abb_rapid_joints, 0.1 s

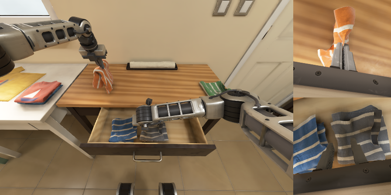R joints 67 13 -102 98 -138 78 95, 414 8 753, 37 0 -93, 0 -100 0, 37. L joints 99 27 -105 49 -83 71 22, 658 257 963, 29 0 -96, 0 -100 0, 3. Torso joints 385. Base. Head 0 46. Camera 121 0 1259, 70 0 -72, 0 -100 0
T_ROB_R: MoveAbsJ [66.9,13.3,-102.0,98.1,-137.6,78.1,95.0], vmax, fine, tool0;
T_ROB_R: g_MoveTo 36.6;
T_ROB_L: MoveAbsJ [98.7,27.1,-105.2,49.3,-83.1,70.8,22.2], vmax, fine, tool0;
T_ROB_L: g_MoveTo 2.8;
Set_torso [384.7];
Set_base [0.0,0.0,0.0];
Set_head [0.0,45.8];

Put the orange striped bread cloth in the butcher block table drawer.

T_ROB_R: MoveAbsJ [67.3,15.6,-101.7,100.2,-137.0,78.2,94.6], vmax, fine, tool0;
T_ROB_R: g_MoveTo 38.1;
T_ROB_L: MoveAbsJ [100.9,30.2,-105.6,56.2,-83.8,71.6,25.9], vmax, fine, tool0;
T_ROB_L: g_MoveTo 2.7;
Set_base [-0.2,0.0,0.0];
